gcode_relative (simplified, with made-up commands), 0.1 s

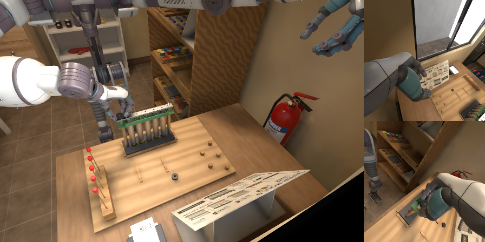R 512 12 247, 1 0 -100, -35 94 0, 24, tips 21 34 153, 33 78 154, 9 79 154. L 809 542 596, -26 -47 -85, -96 21 18, 42, tips 22 -27 153, 30 -89 155, 6 -89 154. Base. Camera 1145 -17 807, -63 32 -71, 41 91 4

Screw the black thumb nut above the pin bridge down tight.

T1 G91 G1 X0.6 Y0.2 Z0.0 A-0.1 B0.0 C-7.4 S5.7
T1 M100 (thumb) 0.6 2.7 -1.0
T1 M100 (index) 0.0 -1.9 -0.6
